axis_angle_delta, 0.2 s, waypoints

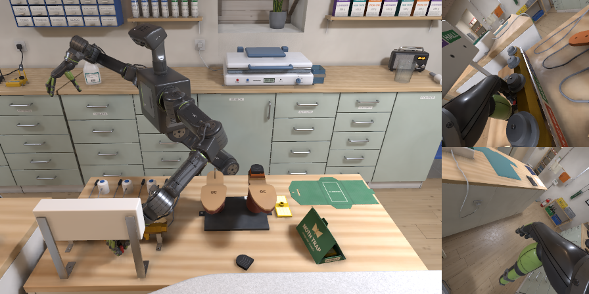R 426 -158 323, 0 0 -100, 100 0 0, 96, tips 15 -12 123, 21 106 124, 4 106 125, -13 107 122, -28 104 102. L 419 595 26, 17 -5 -98, -91 37 -18, 2, tips 16 -39 124, 21 -55 125, 4 -58 126, -12 -51 122, -28 -53 109. Base. Camera 504 1365 789, -44 -75 -49, -86 51 0

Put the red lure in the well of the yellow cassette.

right position: 0.0 0.0 0.0
left position: 0.2 0.2 0.5; rotation: 0.87 -0.45 0.21 4.5; gripper: 0.0; thumb: 0.0 -0.7 -0.2; index: 0.0 0.4 -0.1; middle: 0.0 0.4 -0.2; ring: 0.0 0.0 0.0; little: 0.0 0.0 0.0
